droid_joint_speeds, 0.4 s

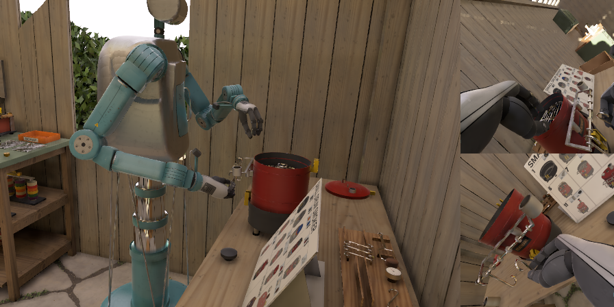R joints -35 13 10 116 78 -34 38, 321 -208 953, 43 89 -14, 76 -44 -47, 1, tips 15 38 124, 21 54 126, 4 55 125. L joints 33 10 -51 118 28 -59 8, 392 -115 1115, 25 -43 -87, -44 75 -50, 21, tips 15 -29 125, 21 -64 125, 4 -65 125. Torso joints 440. Base. Camera 321 -1404 1401, 0 96 -27, 100 2 6

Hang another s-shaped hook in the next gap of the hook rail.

[0.15, 0.08, -0.33, -0.04, -0.20, 0.28, 0.30, 1.00, 0.000, 0.000, 0.000, 0.000, 0.000, 0.000, 0.000, 0.000, 0.000, 0.00, 0.00, 0.00, 0.00, 0.00, 0.00, 0.00, 0.79, 0.000, 0.000, 0.000, 0.000, 0.000, 0.000, 0.000, 0.000, 0.000, -0.001, 0.000, 0.000, 0.000]
